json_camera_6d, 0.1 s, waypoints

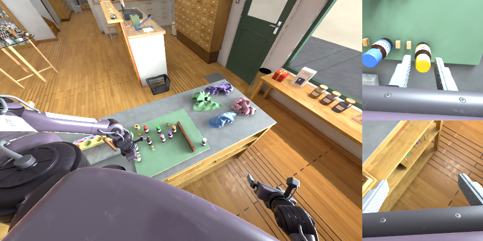R 368 281 540, 26 0 96, 91 32 -25, 110. L -274 216 731, 1 61 80, 42 72 -55, 36. Base. Camera 792, 0 -61 -79
{"right": {"position": [0.368, 0.281, 0.540], "rotation": [0.310, -0.947, -0.082, 0.913, 0.320, -0.252], "gripper": 0.110}, "left": {"position": [-0.274, 0.216, 0.731], "rotation": [0.907, -0.338, 0.251, 0.421, 0.721, -0.551], "gripper": 0.036}, "base": [0.000, 0.000, 0.000]}

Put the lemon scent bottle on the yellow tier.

{"right": {"position": [0.369, 0.281, 0.540], "rotation": [0.310, -0.947, -0.082, 0.913, 0.320, -0.251], "gripper": 0.110}, "left": {"position": [-0.275, 0.216, 0.732], "rotation": [0.907, -0.340, 0.249, 0.421, 0.721, -0.550], "gripper": 0.000}, "base": [0.000, 0.000, 0.000]}
